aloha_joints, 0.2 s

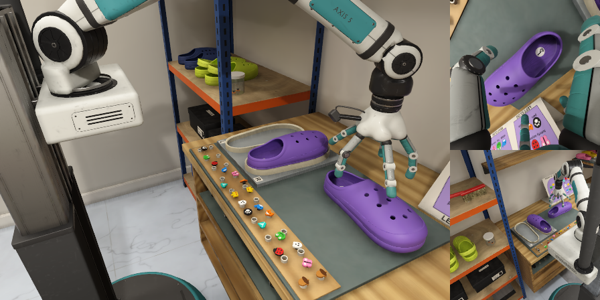R joints 32 57 69 1 54 -21, 631 -345 137, 0 2 -100, 98 -19 0, 147, tips 0 -82 147, 113 -37 129, 47 66 147, -48 65 147, -113 -36 129. Torso joints 823. Base. Camera 84 -767 541, 34 80 -49, 91 -41 -5
[0.551, 1.001, 1.203, 0.021, 0.943, -0.367, 0.93, 0.000, -0.082, 0.147, 0.113, -0.037, 0.129, 0.047, 0.066, 0.147, -0.048, 0.065, 0.147, -0.113, -0.036, 0.129, 0.823, 0.000, 0.000, 0.000]

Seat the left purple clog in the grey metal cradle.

[0.606, 1.092, 1.043, 0.017, 1.017, -0.576, 0.93, 0.000, -0.082, 0.147, 0.112, -0.037, 0.129, 0.047, 0.066, 0.147, -0.048, 0.065, 0.147, -0.113, -0.036, 0.130, 0.824, 0.000, 0.000, 0.000]
